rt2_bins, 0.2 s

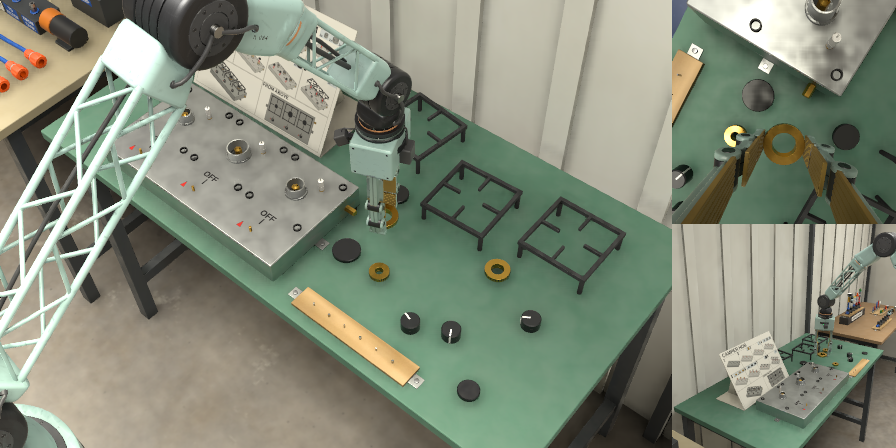R 857 -65 93, 1 0 -100, 92 38 1, 59. Camera 22 -810 1435, 43 46 -78, 67 -74 -6

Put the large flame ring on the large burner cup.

0 124 156 151 128 128 128 183
